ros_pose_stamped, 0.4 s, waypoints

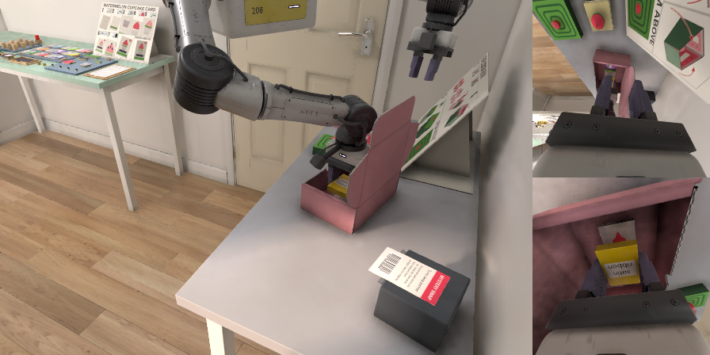R 486 -74 868, -1 0 -100, -97 -24 1, 48. L 446 198 1075, 6 -25 -97, 97 24 0, 29. Base. Camera 985 -632 1352, -70 46 -54, 55 83 0
right_pose: {position: {x: 0.4858, y: -0.0735, z: 0.8685}, orientation: {x: 0.789, y: -0.615, z: -0.003, w: 0.002}}
right_gripper: {position: 0.0484}
left_pose: {position: {x: 0.4455, y: 0.1978, z: 1.0746}, orientation: {x: 0.611, y: 0.781, z: -0.081, w: 0.103}}
left_gripper: {position: 0.0289}
base: {forward: 0.0000, left: 0.0000, turn_left: 0.000}

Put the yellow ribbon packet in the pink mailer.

right_pose: {position: {x: 0.4857, y: -0.0736, z: 0.8313}, orientation: {x: 0.788, y: -0.615, z: 0.001, w: -0.002}}
right_gripper: {position: 0.0614}
left_pose: {position: {x: 0.4456, y: 0.1977, z: 1.0747}, orientation: {x: 0.611, y: 0.781, z: -0.081, w: 0.103}}
base: {forward: -0.0001, left: -0.0002, turn_left: 0.000}
